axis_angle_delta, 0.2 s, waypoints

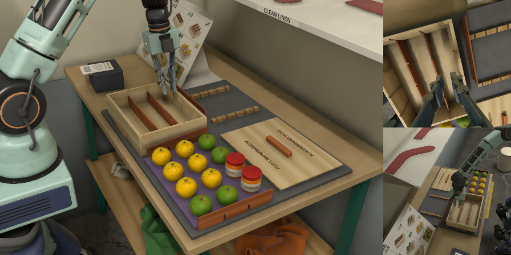R 496 273 123, 8 -8 -99, 100 -1 8, 20. Base. Camera 3 -767 700, 41 74 -54, 87 -49 0

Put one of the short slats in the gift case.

position: 5.3 1.1 -0.2; rotation: 0.66 -0.74 0.11 4.6
base: 0.0 0.0 0.0
